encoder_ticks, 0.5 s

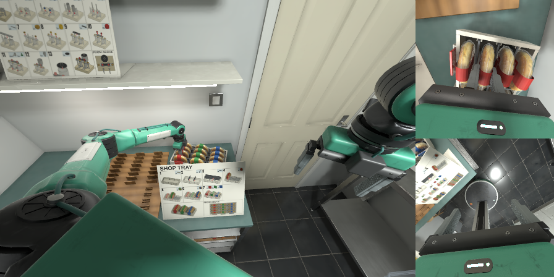R joints 108 41 -81 126 -67 98 -92, 403 -131 524, 0 0 -100, 0 -100 0, 110. L joints 53 53 -73 71 74 -71 -58, 620 474 90, -1 0 -100, 97 26 -1, 22. Torso joints 873. Base. Head 26 43. Camera 131 38 809, 65 32 -68, 44 -90 0
3279,2512,1125,3486,1291,3163,1006,110,2656,2652,1219,2854,2889,1236,1388,22,873,0,0,2048,2345,2537

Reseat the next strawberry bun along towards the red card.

3279,2512,1125,3486,1291,3163,1006,110,2653,2648,1219,2847,2888,1241,1386,22,873,0,0,2048,2344,2536
